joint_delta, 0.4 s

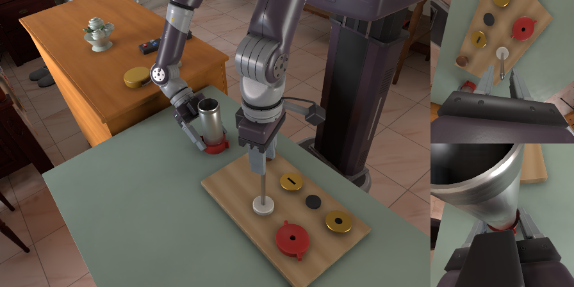R joints -12 99 4 46 -115 -58 39, 486 78 805, -18 74 -64, 97 23 -1, 67. L joints 19 46 23 77 0 34 -78, 493 336 960, 0 0 -100, 86 51 0, 36. Torso joints 831. Base. Camera 739 698 1452, -27 -65 -71, -87 48 -11

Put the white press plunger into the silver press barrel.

R500499500501500500500491 L501517505492500484500500 B500500500
